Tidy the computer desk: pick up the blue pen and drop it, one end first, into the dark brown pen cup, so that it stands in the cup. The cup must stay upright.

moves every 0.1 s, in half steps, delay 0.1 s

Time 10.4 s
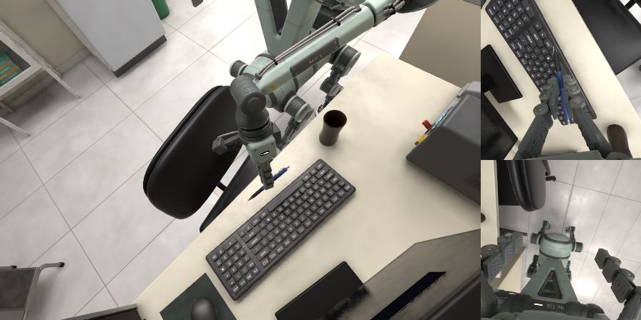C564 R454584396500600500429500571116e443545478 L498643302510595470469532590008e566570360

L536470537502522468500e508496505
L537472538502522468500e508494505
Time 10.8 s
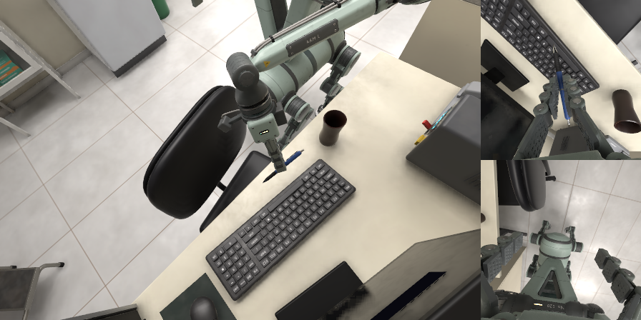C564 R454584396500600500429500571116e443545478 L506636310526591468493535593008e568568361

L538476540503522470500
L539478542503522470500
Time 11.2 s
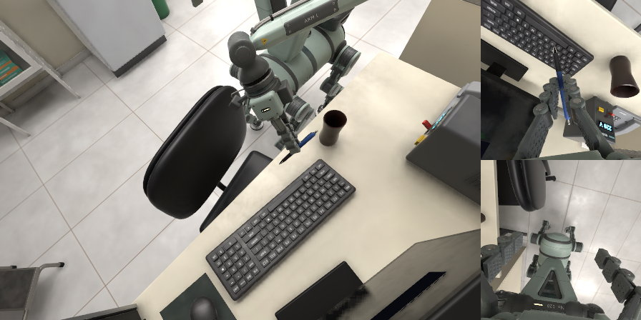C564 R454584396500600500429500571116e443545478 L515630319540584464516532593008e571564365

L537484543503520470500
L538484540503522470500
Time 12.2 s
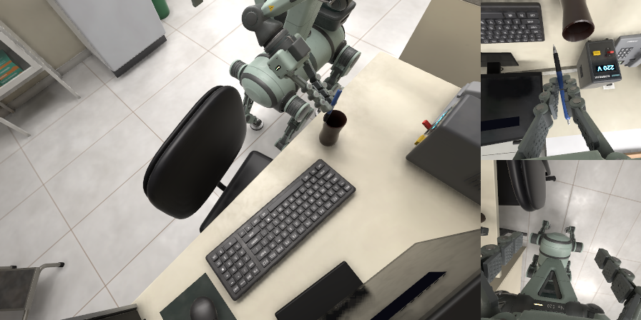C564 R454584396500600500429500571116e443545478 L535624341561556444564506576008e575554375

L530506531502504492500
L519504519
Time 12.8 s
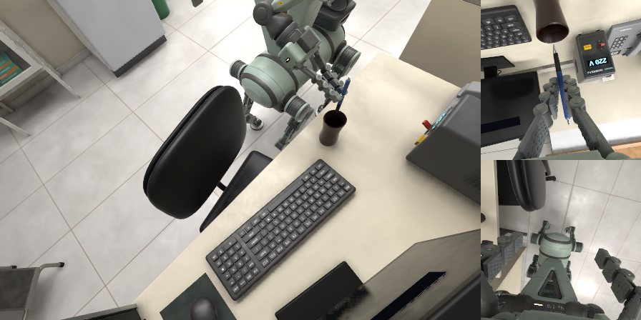C564 R454584396500600500429500571116e443545478 L541625347563551441569500573008e578553376

L504546500
L503564498
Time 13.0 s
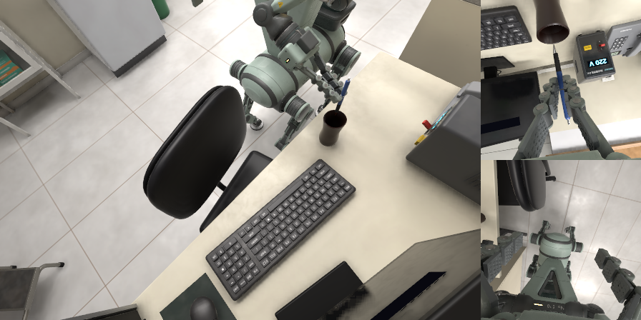C564 R454584396500600500429500571116e443545478 L542626347563551441569500573008e577554376

L502574499e466526467
L500562500e471526471
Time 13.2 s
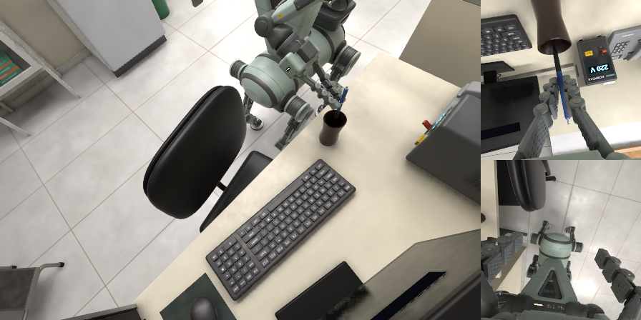C564 R454584396500600500429500571116e443545478 L542633347563551441568499573008e574555373

L500540500
L500518500
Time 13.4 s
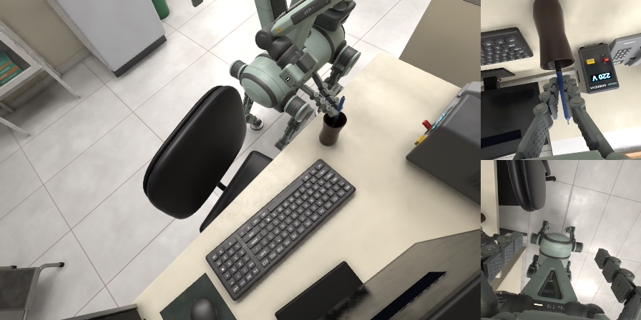C564 R454584396500600500429500571116e443545478 L542641347563550441568499573008e570558369

L501506502500500500500
hold
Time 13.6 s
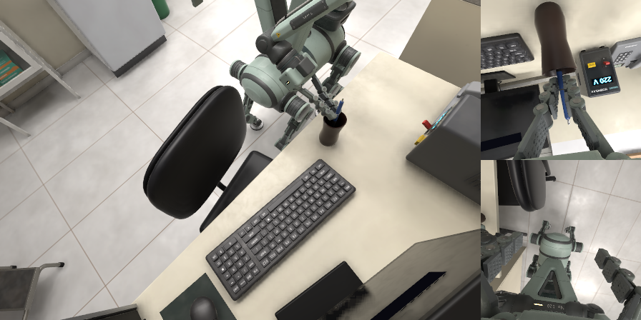C564 R454584396500600500429500571116e443545478 L542643347563551441569500573008e569559368

hold
L499498498500500500530
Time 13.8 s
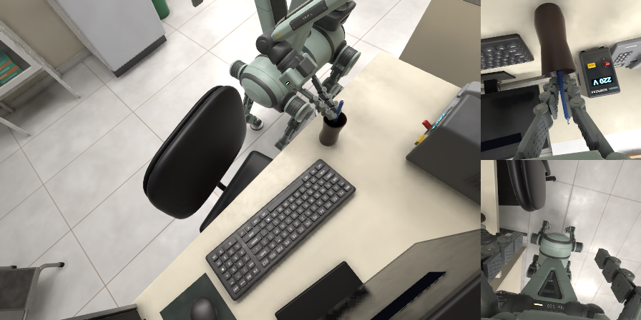C564 R454584396500600500429500571116e443545478 L542643347563551441569499573008e568559368

hold
L500500500
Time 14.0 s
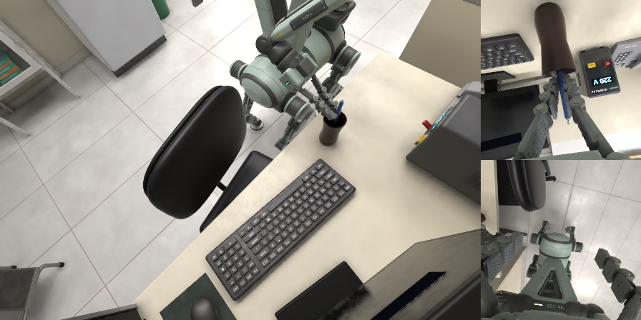C564 R454584396500600500429500571116e443545478 L542643347563551441568500573008e569559368

hold
hold
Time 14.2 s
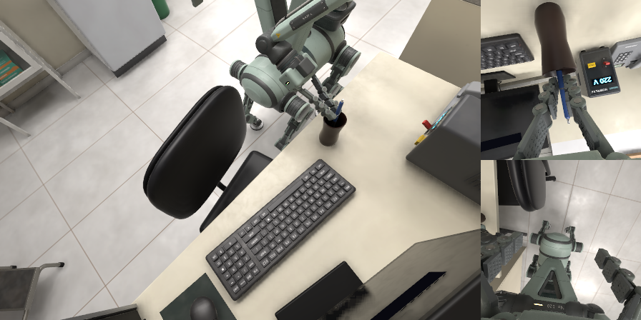C564 R454584396500600500429500571116e443545478 L542643347563551441568500573014e569559368

hold
hold
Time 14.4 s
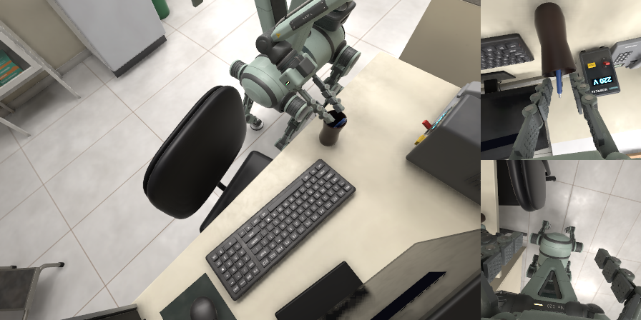C564 R454584396500600500429500571116e443545478 L542643347563551441568500573038e569559368

hold
L498498501
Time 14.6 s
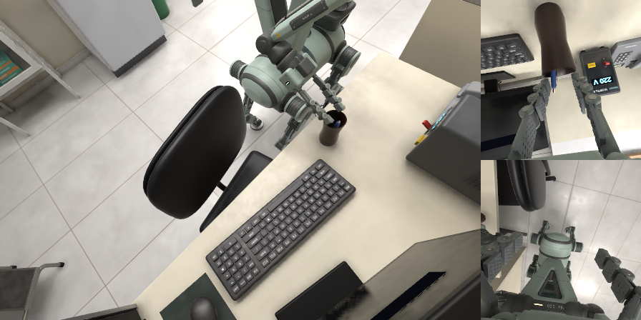C564 R454584396500600500429500571116e443545478 L542643347563551441568499573039e569559368

L492488507
L483474515
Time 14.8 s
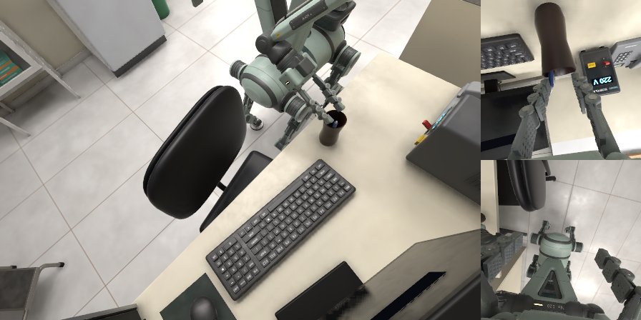C564 R454584396500600500429500571116e443545478 L542643347563551441569499573039e568559368

L473456525
L466440532
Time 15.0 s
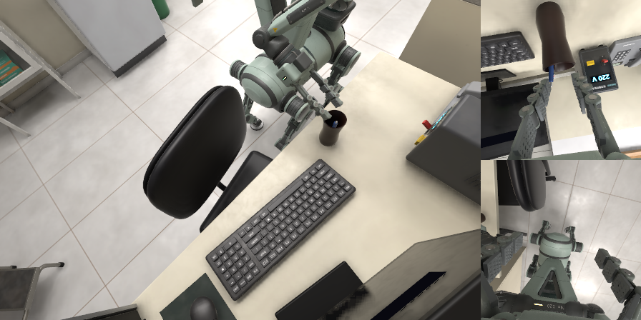C564 R454584396500600500429500571116e443545478 L540639350563551441569499573039e568557370

L466432532
L469432530e495474526
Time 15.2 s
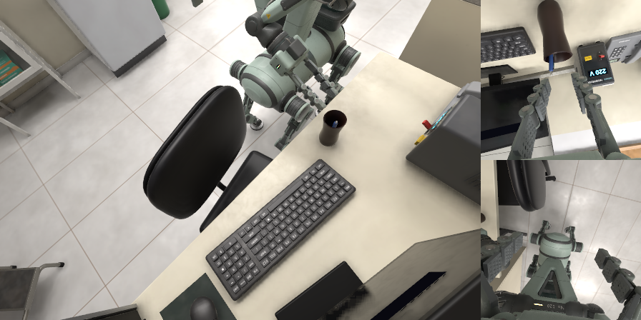C564 R454584396500600500429500571116e443545478 L536632353563551441569500573039e566554373

L475442524e500486516
L481456516e501494509
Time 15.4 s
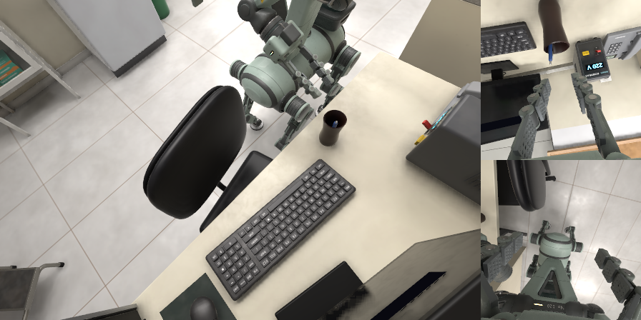C564 R454584396500600500429500571116e443545478 L532624357563551441569500573039e566551376

L491476508e499498503
L497492502
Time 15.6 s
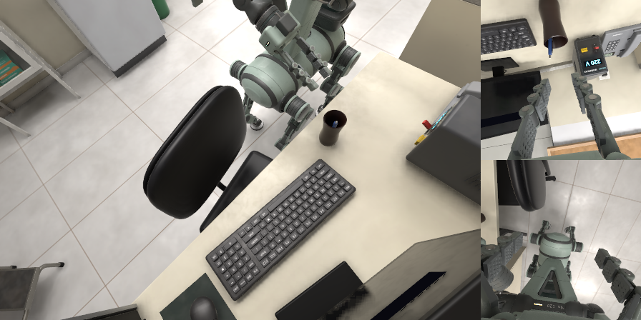C564 R454584396500600500429500571116e443545478 L530620358563551441569500573039e566550377

hold
hold
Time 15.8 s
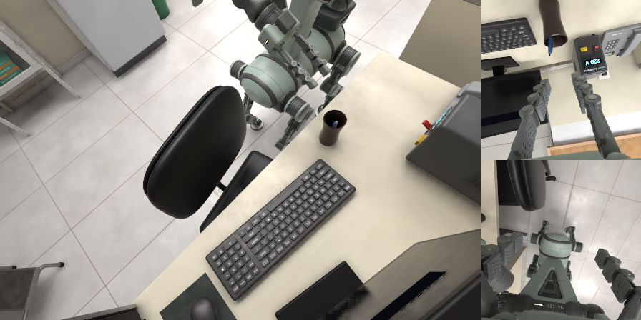C564 R454584396500600500429500571116e443545478 L530620358563551441569500573039e566550377

hold
hold
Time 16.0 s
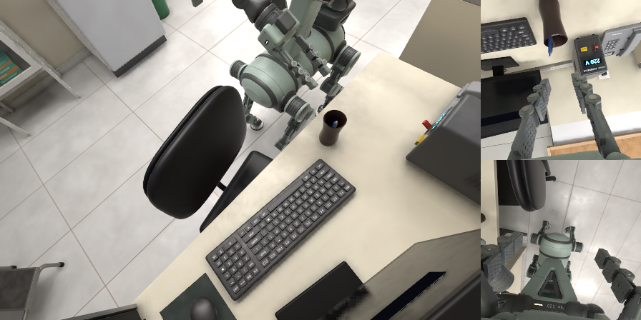C564 R454584396500600500429500571116e443545478 L530620358563551441569500573039e566550377

hold
hold
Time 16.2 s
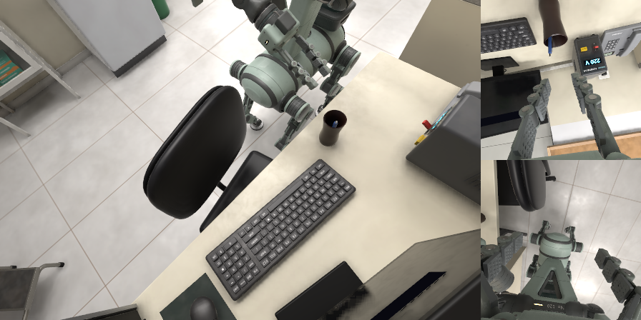C564 R454584396500600500429500571116e443545478 L530620358563551441568500573039e566550377

hold
hold
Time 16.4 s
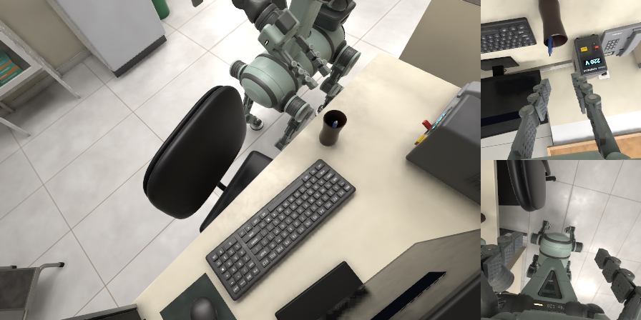C564 R454584396500600500429500571116e443545478 L530620358563551441568500573039e565550377

done
